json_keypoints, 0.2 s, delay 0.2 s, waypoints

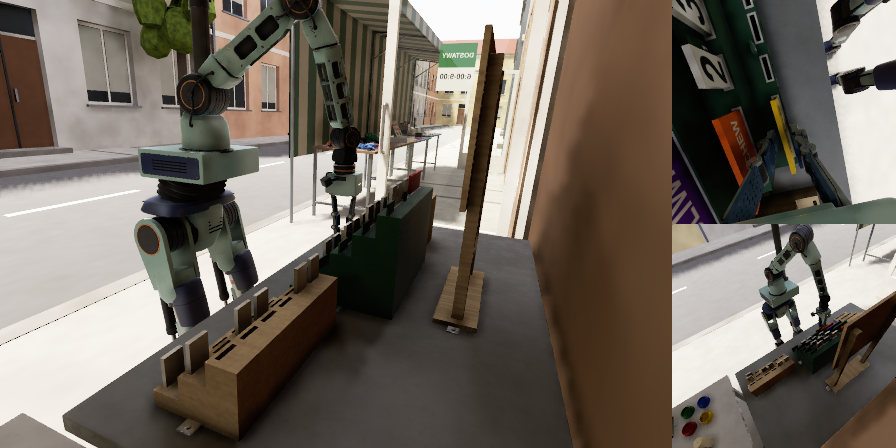R 406 134 73, 2 1 -100, -100 4 -2, 24. Base. Camera 763 -888 422, -33 90 -29, 93 36 4
{"arm": {"points": [404.0, 132.8, 192.9, 428.4, 132.9, 73.4, 384.3, 134.7, 72.5]}, "base": [0.0, 0.0, 0.000]}

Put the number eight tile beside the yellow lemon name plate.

{"arm": {"points": [404.4, 121.0, 244.5, 428.9, 121.2, 125.0, 384.7, 123.0, 124.1]}, "base": [-0.5, -0.1, 0.000]}
